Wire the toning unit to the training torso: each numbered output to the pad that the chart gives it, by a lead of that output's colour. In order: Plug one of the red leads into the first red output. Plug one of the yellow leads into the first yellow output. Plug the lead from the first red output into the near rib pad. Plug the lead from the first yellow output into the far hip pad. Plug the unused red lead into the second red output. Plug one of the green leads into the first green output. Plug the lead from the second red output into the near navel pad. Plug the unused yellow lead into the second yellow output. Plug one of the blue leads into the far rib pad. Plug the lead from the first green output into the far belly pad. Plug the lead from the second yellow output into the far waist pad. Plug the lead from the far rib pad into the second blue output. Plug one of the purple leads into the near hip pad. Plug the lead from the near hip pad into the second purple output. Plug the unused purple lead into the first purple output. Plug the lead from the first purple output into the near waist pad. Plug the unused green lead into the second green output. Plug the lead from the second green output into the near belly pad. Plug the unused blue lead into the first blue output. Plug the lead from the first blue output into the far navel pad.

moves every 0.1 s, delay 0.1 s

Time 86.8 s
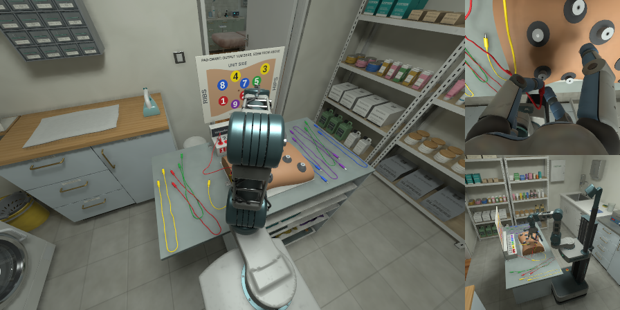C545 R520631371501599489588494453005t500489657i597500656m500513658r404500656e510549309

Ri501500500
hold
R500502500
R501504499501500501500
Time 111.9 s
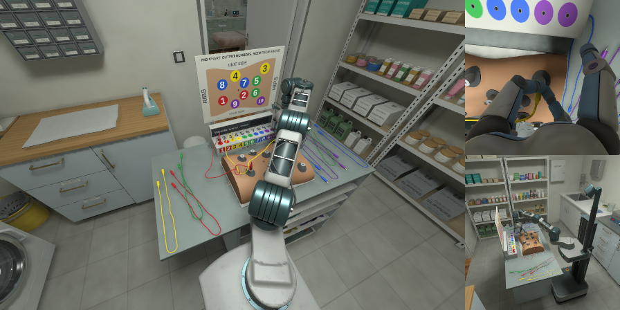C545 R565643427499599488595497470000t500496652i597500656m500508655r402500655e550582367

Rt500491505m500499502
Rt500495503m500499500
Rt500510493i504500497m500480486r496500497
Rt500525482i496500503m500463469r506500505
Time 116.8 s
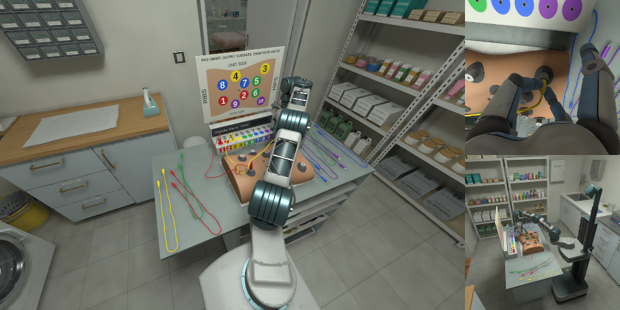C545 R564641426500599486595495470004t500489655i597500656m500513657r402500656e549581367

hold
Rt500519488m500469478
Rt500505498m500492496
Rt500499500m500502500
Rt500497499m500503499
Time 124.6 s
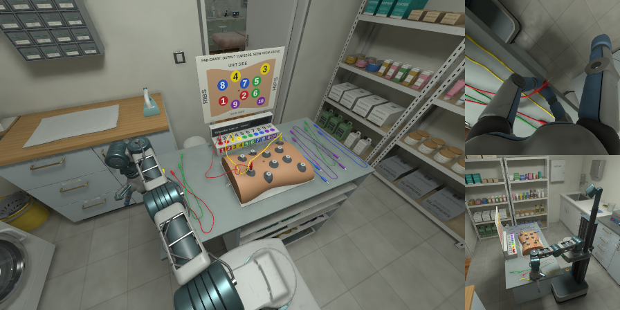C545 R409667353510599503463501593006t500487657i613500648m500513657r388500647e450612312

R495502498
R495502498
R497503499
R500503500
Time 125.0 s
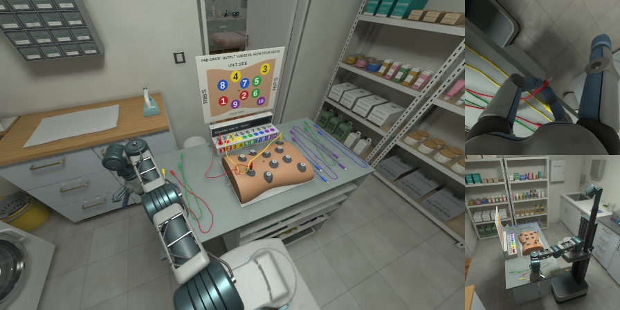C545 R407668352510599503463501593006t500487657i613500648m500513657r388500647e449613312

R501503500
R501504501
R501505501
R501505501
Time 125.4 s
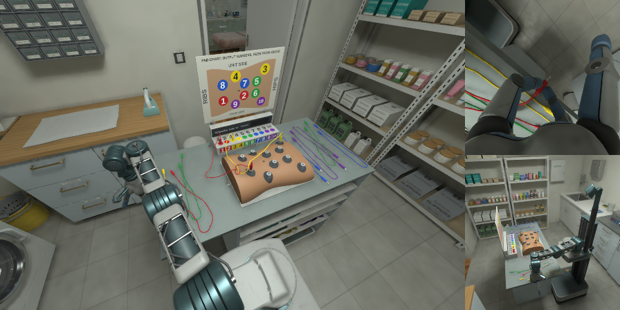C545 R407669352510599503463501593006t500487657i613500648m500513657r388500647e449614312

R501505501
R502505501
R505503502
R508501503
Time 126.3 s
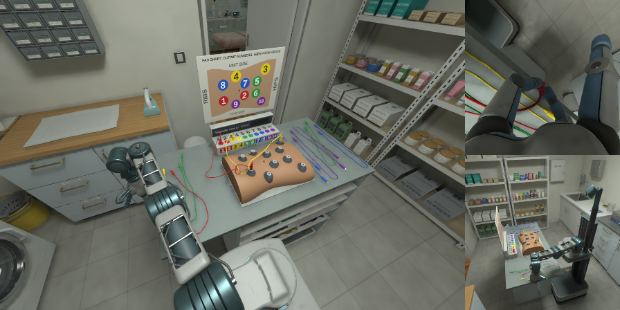C545 R408671353509599503462500593007t500487657i613500647m500513657r388500647e450616312

R499494501500501500500t500516490i497500502m500475484r504500503
R493488499500501501500t500516490i494500504m500474483r506500504
R493474498499500505500t500516490i493500505m500473482r507500504
R500463500497499508500t500512493i493500504m500478487r507500504
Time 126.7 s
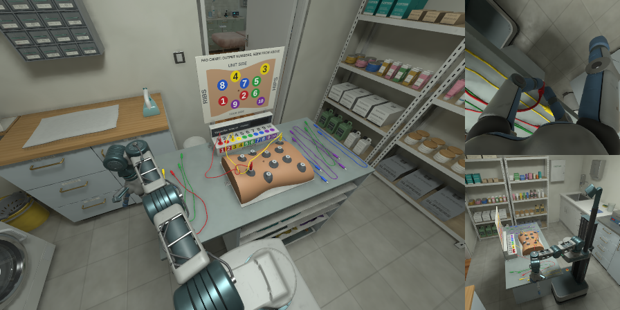C545 R406666352507600503463500593005t500489656i608500651m500513657r394500651e450610311

R521462513497500507500t500510495i495500503m500482490r507500504
R540469527498500504500t500512493m500479487r506500503
R550475535t500514492i496500502m500476485e531474512
R552478536t500516491i497500501m500474483r503500501e530477512
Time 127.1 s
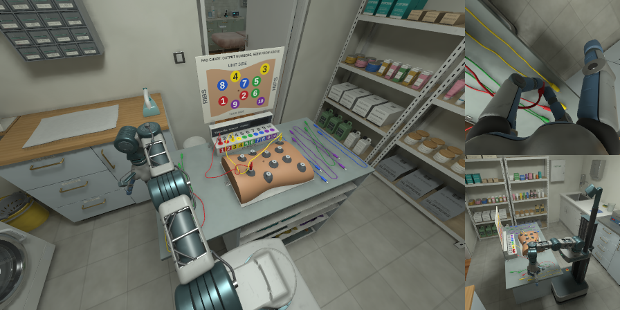C545 R419652361500600500463500593005t500488656i602500654m500513657r401500655e461596315

R553479536t500518489m500471480
R554480538i497500501
R554481538i497500501
R554481537500501500500t500517490
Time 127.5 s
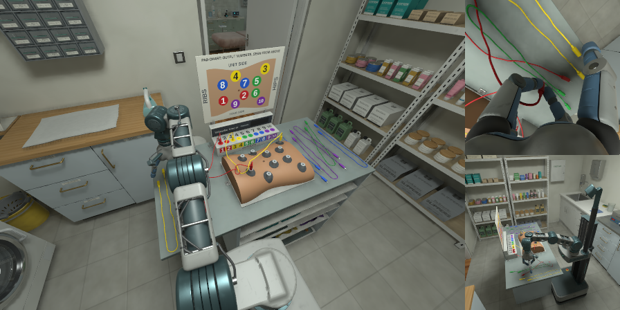C545 R442643377500600500463500593004t500489656i599500655m500512657r403500656e472587323

R553480537500505500500
R553481537500510499500
R554483537500513499500t500515491m500474483r501500500
R554486537500516500500t500510495i499500501m500482490r501500501
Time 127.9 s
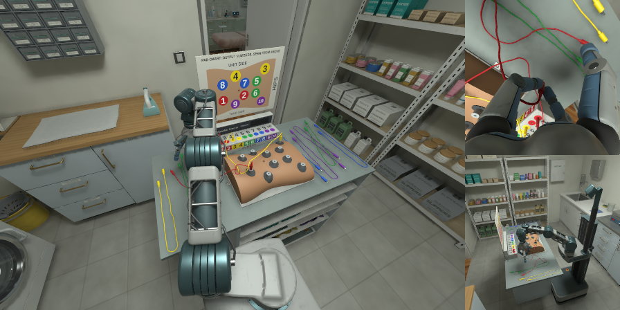C545 R465635393500600500474500597004t500489656i597500656m500512657r403500656e484579333

R555489538500517500500t500507497m500486493
R555492538501517500500
R555494538501517500500t500509495m500484491
R552496538501516500500i501500500
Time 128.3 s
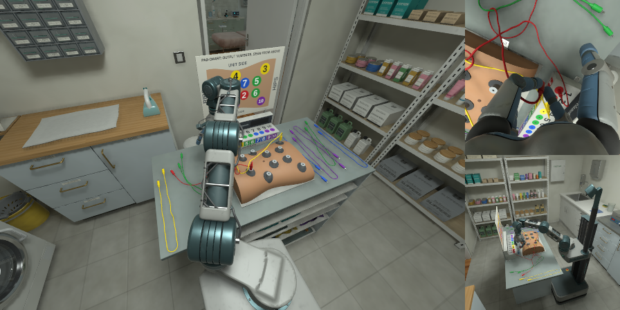C545 R488631409500600499499501600006t500488657i596500656m500512657r403500656e496575345

R532495538501513499500t500511494m500482489r499500499
R510492537501508499500t500513493m500479487
R494495533501505500500t500516491i501500499m500475483
R487504528t500517490m500472481
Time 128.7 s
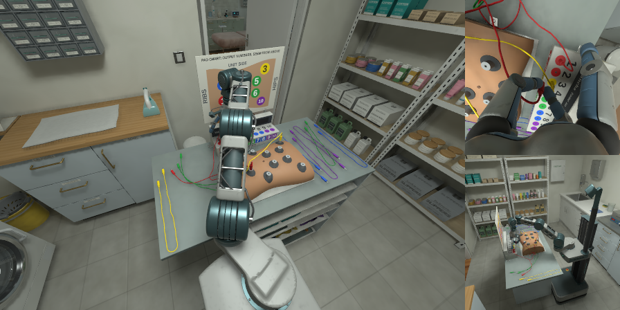C545 R496629424500600499514501599005t500488657i598500656m500512657r403500656e504573357

R485514520t500518489m500472480
R488524510i499500500
R494527504500500497500t500516491m500474483r501500501
R496524501498500492500t500510495i498500501m500482490
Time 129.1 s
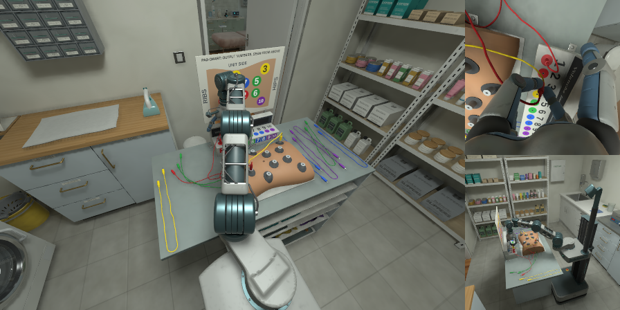C545 R492638430501600499514501599004t500488656i597500656m500512657r403500656e501583363

R495517501498500490500t500508496m500485492
Rt500511495i500500501m500482490
R499501500500500498500t500511495m500484491
Rt500508496m500487493
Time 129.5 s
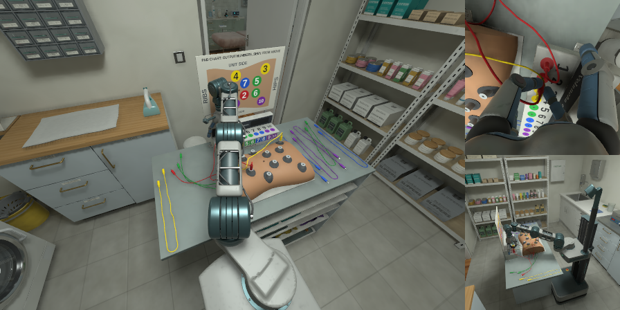C545 R491642430511599497514501599005t500488657i597500657m500512657r403500656e497593366

Ri501500499
Rt500509495i503500498
Ri502500499
R500501500500500499500i499500500
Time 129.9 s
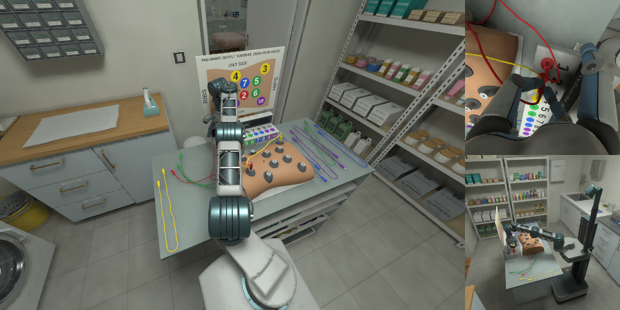C545 R491642430511599497514501599005t500488657i599500655m500513657r403500656e497593366

R497504501501499498500
R496506501501499498500
R501505500
R506503499
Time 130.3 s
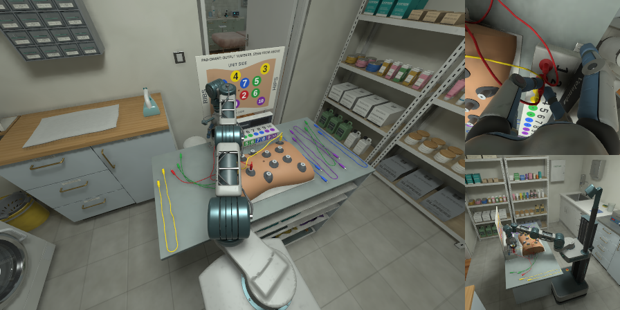C545 R490644430513599498514500599005t500488657i597500656m500513657r403500656e496597366

R509501498
R510500497
R510500497
R507499498
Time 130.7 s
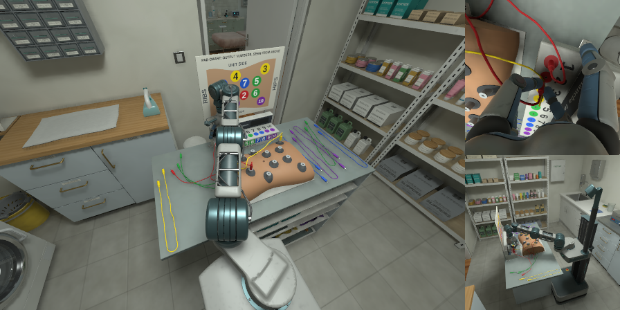C545 R494645429513599499513500599005t500488657i597500656m500513657r403500656e498597365

R501495500
R495494502
R490496503
R489498502
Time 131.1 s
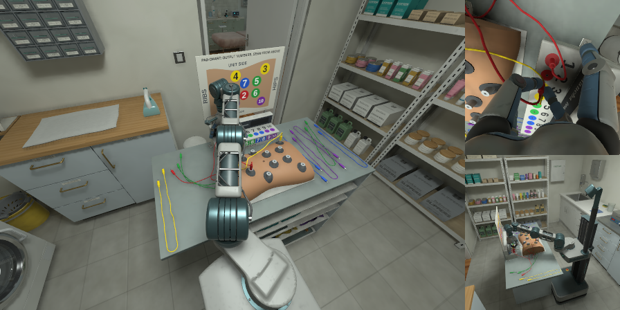C545 R493643430513599498514500599005t500488657i597500656m500513657r403500656e497595366

hold
hold
hold
hold
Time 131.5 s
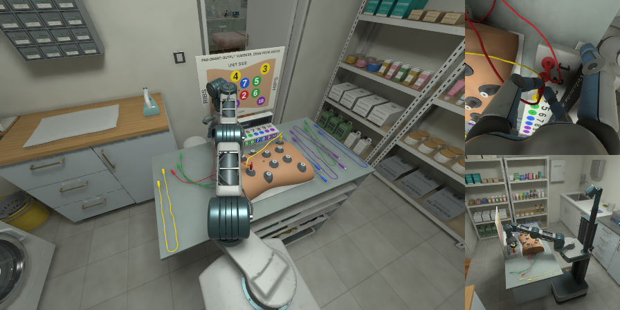C545 R491643430513599498514500599005t500488657i597500656m500513657r403500656e496595366

R497503501501500500500
R496505501
R500505500
R507503499
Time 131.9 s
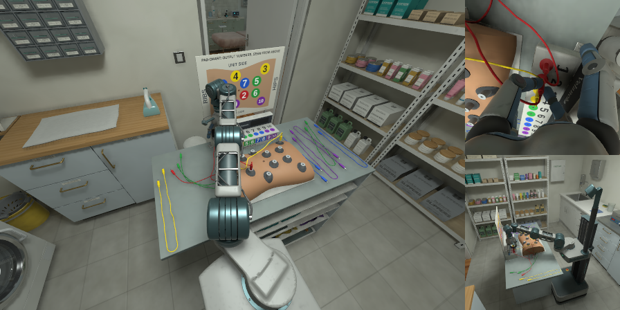C545 R490644430513599499514499599005t500488657i597500656m500513657r403500656e496597366

R511501499
R510500498
R506497499
R501494500
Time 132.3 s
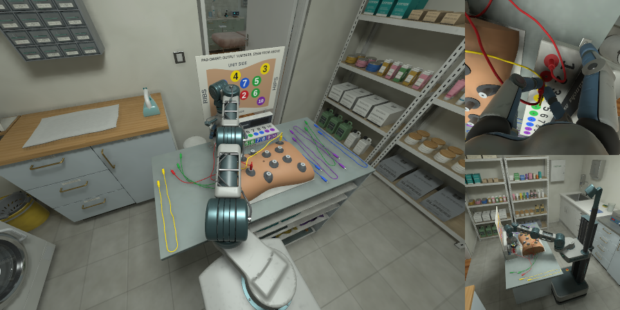C545 R494644429513599499514499599005t500488657i597500656m500513657r403500656e498597365

R494495501
R489497501
R490498501
hold
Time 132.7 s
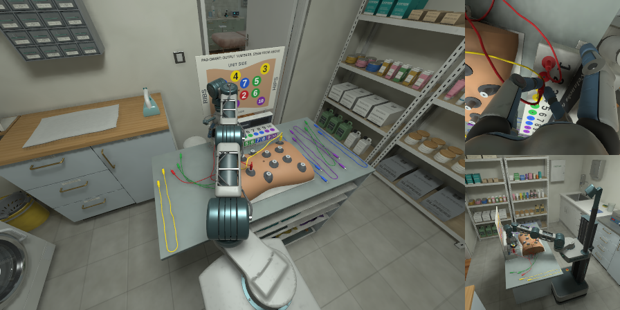C545 R491643430513599499514499599005t500488657i597500656m500513657r403500656e496595366

hold
hold
hold
R500503500
R501505500
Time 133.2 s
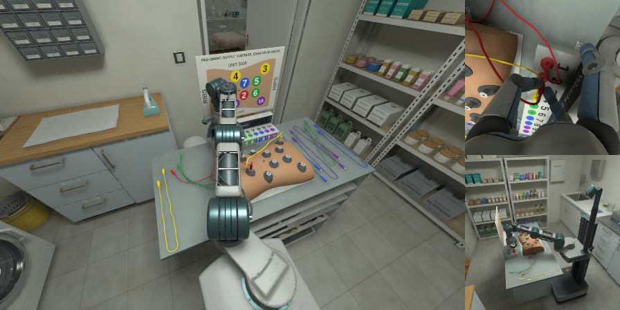C545 R491643430513599499514499599005t500488657i597500656m500513657r403500656e496596366

R500505500
R500504500
R500503500
R500503500
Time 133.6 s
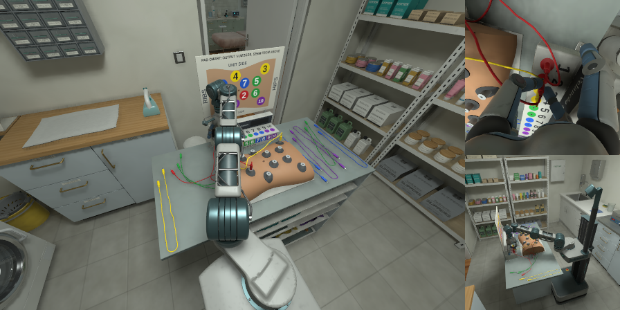C545 R491645430513599499514499599005t500488657i597500656m500513657r403500656e496597366

hold
Rt500509495i501500500m500484491r499500499
R500501500t500508496m500486492
hold
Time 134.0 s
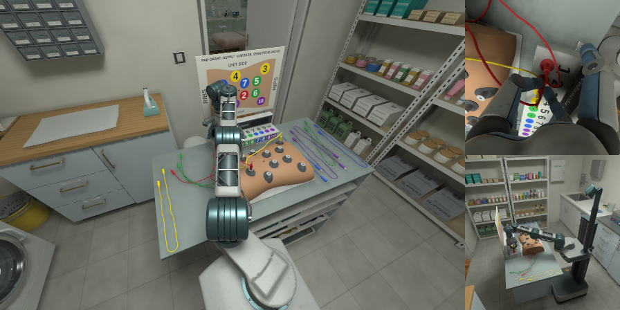C545 R491645430513599499514499599005t500488657i597500656m500513657r403500656e496598366

Rt500509495m500484491
R500503500t500510495m500483491
R501505500m500483490
R501506500t500512494m500481489
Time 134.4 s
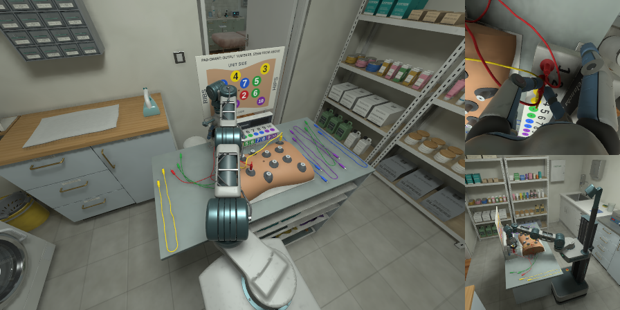C545 R491646430513599499514499599005t500488657i598500656m500512657r403500656e496598366

R502508500t500514492m500478486
R502509500499500500500t500516491m500475484
R501508500t500518489m500472481
R501510500t500520487m500469478
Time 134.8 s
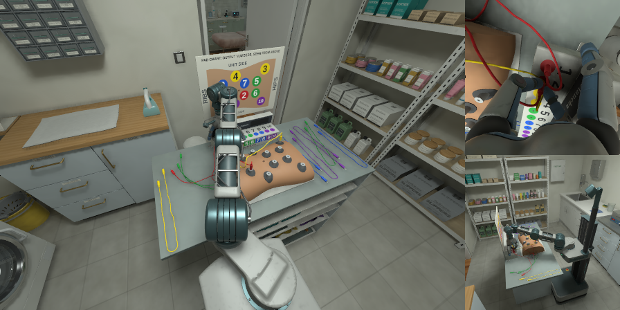C545 R491647430513599499514499599004t500489656i598500656m500512657r402500656e496600366

R501511500t500522486m500466475
R501513500t500522486
R501514500e502508503
Re502507503
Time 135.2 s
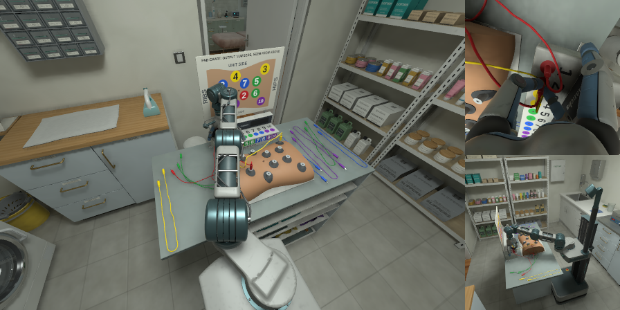C545 R491648430513599500513498599003t500489656i598500656m500512657r402500656e496601367

hold
R502508500
R502504500e503498503
R502502500499500500500e503497502
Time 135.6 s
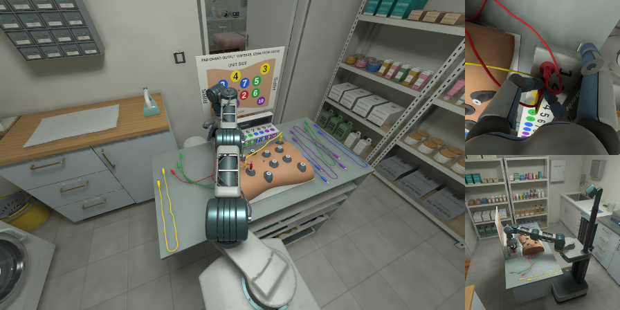C545 R491648430513599500513499599003t500489656i598500656m500512657r402500656e496600367

R502501500e503497502
Re502499501
R502501500
hold
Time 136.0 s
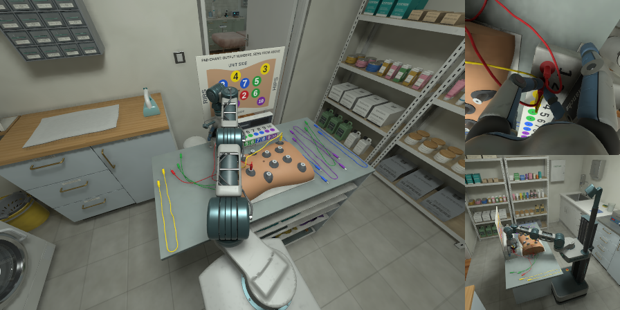C545 R491648430513599499513499599003t500489656i598500656m500512657r402500656e497599367

hold
R500500500500500500500
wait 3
Rt500514492m500478486
Rt500502499m500496498
Rt500498500m500502500
Rt500497500m500503500
hold
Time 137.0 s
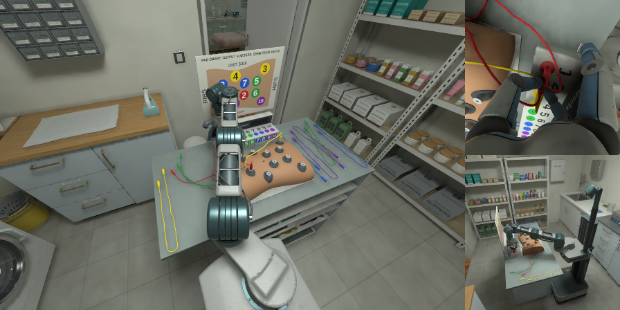C545 R491648430513599499513499599010t500486656i598500656m500515657r402500656e497599367

hold
R501499500
R502497499
R503496499
R502495499
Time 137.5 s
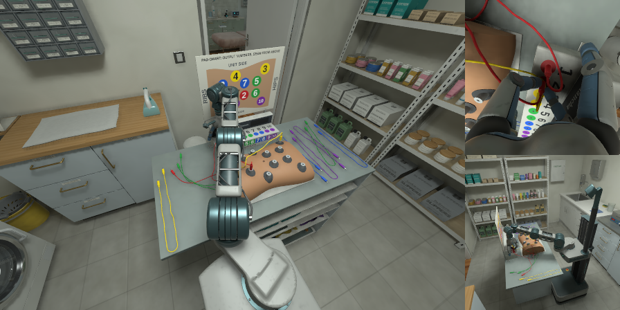C545 R491647429513599499513499599011t500485656i598500656m500516657r402500656e497598366

R501495500
R501497500
hold
hold
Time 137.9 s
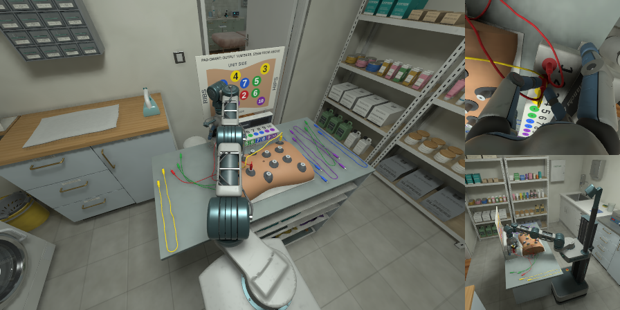C545 R492646429513599499513499599011t500485656i598500656m500516657r402500656e497597366

hold
hold
hold
R500499500
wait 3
Rt500503501i526500482m500496500r473500482
hold
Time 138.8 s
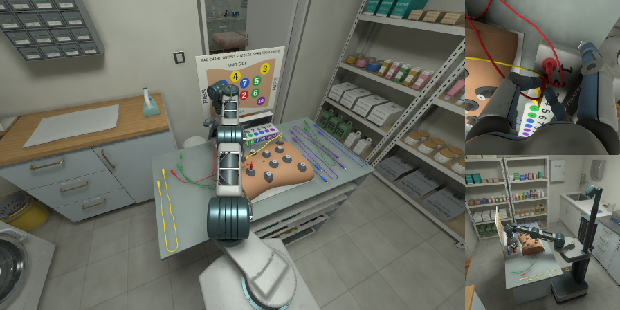C545 R492646429513599499513499599011t500485656i599500656m500516657r401500655e497597366

Rt500501501m500501500
Rt500509495i506500495m500484492r495500496
Rt500521486i497500503m500466477r505500504
Rt500530478i494500505m500455462
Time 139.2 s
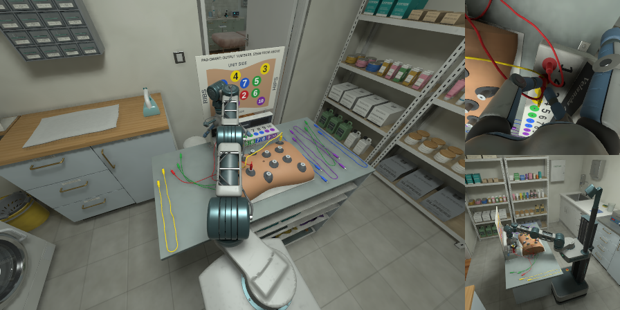C545 R492646429513599499513499599006t500488657i622500640m500514657r378500639e497597366

Rt500529478i493500505m500456462r507500505
Ri493500505r507500505
R500500499t500528479i493500505r507500505
R499502500499501500500i493500505r507500505
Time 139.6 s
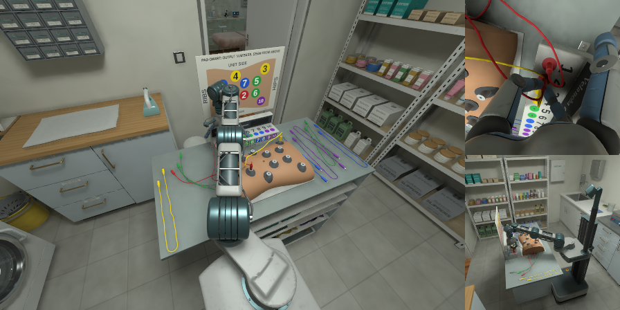C545 R492646429513599499513499599004t500489656i614500646m500513657r386500646e497597366

R499504500i493500505r507500505
R500506500i493500504r507500504
R499508499i493500504r507500504
R499510500i492500504r508500504
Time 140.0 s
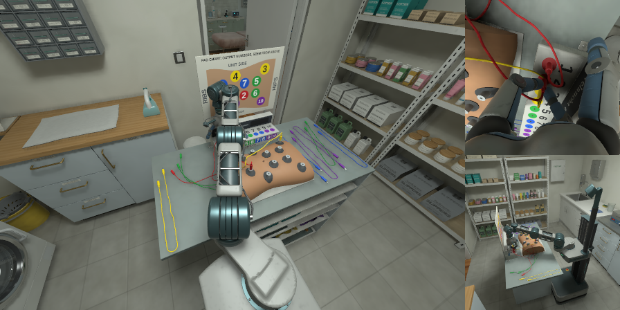C545 R492646430513599499514499599004t500490655i605500652m500513657r394500652e497597367

R499512500i493500504r507500504
R499514500
R499515500
R499517500
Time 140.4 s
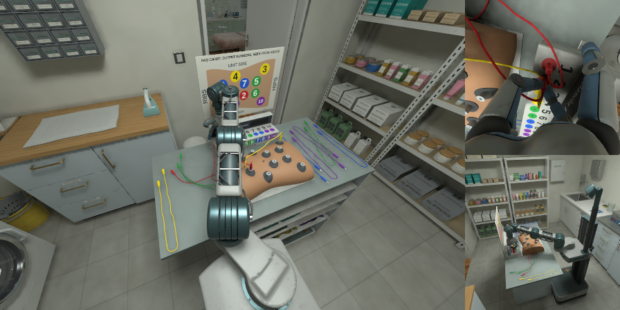C545 R492646430513599500514498599004t500490655i598500656m500513657r402500656e497598367

R499518500
R499518500
R499515500
R499510500
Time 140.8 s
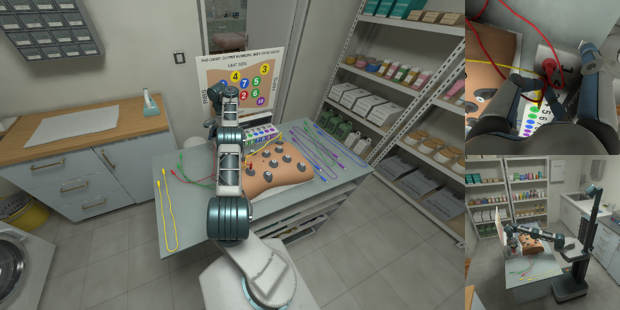C545 R492647430513599500514498599004t500491654i598500656m500513657r402500656e497599367

R499506500
R499503500
R499501500
hold
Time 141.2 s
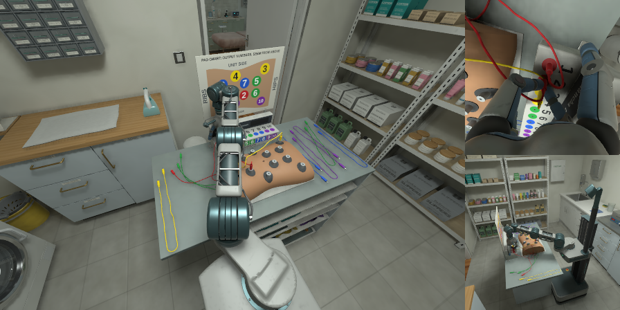C545 R492646430513599499514499599004t500490654i598500656m500514657r402500656e497597367

hold
Rt500525482i501500499m500457464r499500499
Rt500515491i510500494m500470479r490500494
Rt500501500i517500490m500491495r481500488
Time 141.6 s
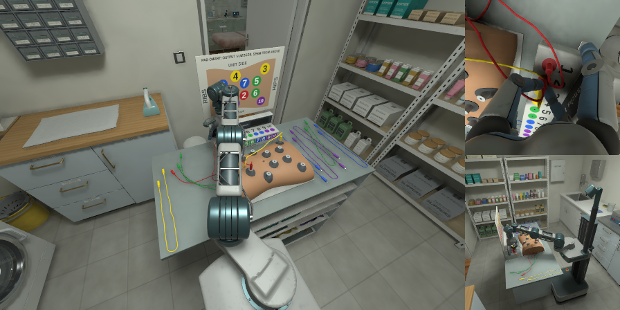C545 R492646430513599499514499599004t500490655i600500655m500514657r400500654e497597367

Rt500493503i520500488m500503500r481500488
Rt500493502i517500488m500504500r486500490
R500502500t500493502i511500491r490500492
R500499500t500497501i506500494m500503501r493500494
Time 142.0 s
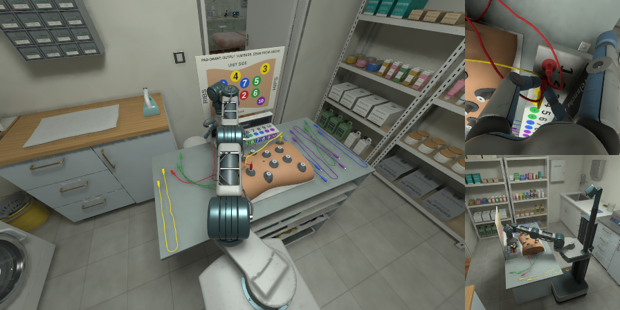C545 R492647429513599498514500599015t500482657i621500641m500517657r380500642e497597367

R501494500t500500501m500501500
R502492500t500501500
R501491500m500499500
R500493500
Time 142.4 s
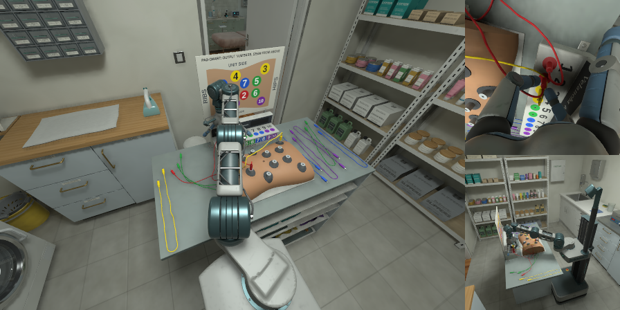C545 R492644429513599498514500599016t500482658i624500638m500518657r376500638e498595366

R500496500
hold
hold
Rt500504500m500497500
Rt500506500m500495500
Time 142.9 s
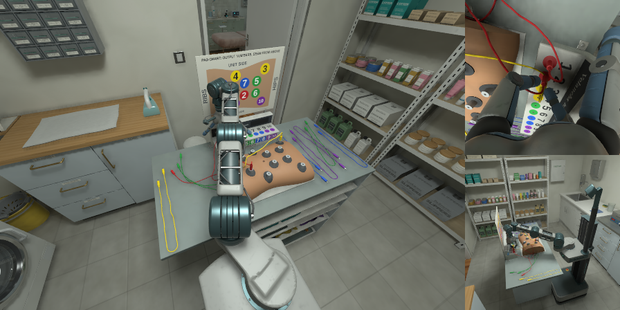C545 R492643429513599498514500599015t500483658i624500638m500517657r376500638e498594366

Rt500506500m500495500
Rt500506500m500495500
Rt500506500m500495500
Rt500502499m500499499
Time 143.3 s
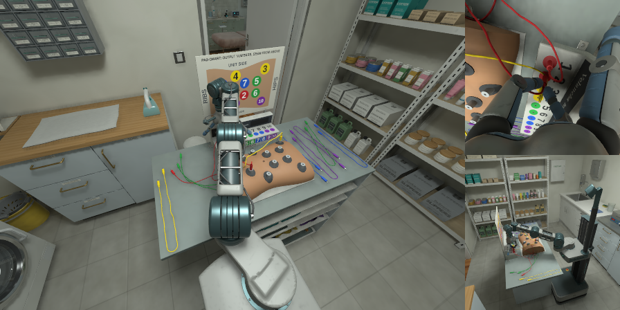C545 R492643429513599498514500599003t500490658i624500638m500512658r376500638e498594366

Rt500512493i499500501m500483490r502500502
Rt500524484i496500503m500466476r506500505
Rt500532475i493500506m500455460r507500506
Ri493500506r507500505
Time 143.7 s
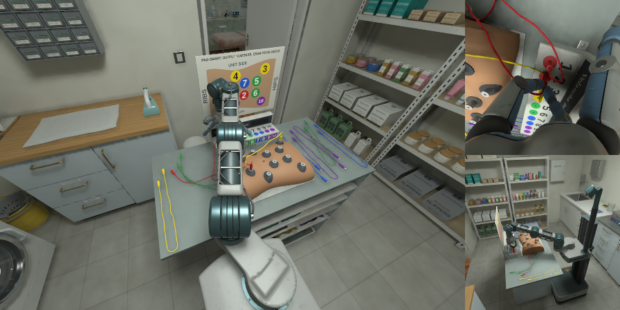C545 R492643429513599498514500599000t500492657i621500641m500510657r379500641e498594366

Ri493500505r507500505
R499501500t500527480i493500505m500460467r507500505
R496504500t500519487i493500505m500470477r507500505
R495506500t500518488i493500505r507500505
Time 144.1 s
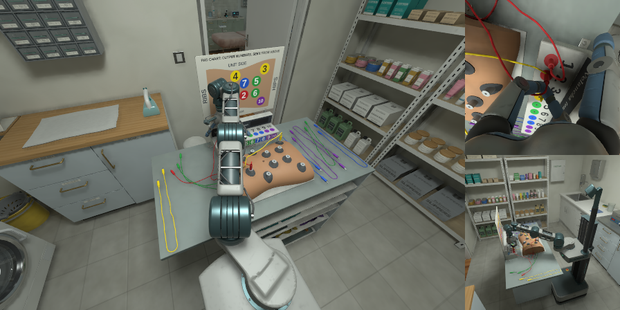C545 R492643429513599498514500599000t500497654i613500647m500506655r388500647e497594366

R496508501t500521485i493500505m500466472r507500504
R495509501t500524482i493500504m500463467r507500504
R494510500t500526480i496500502m500460463r508500504
R494513500500499500500r507500504
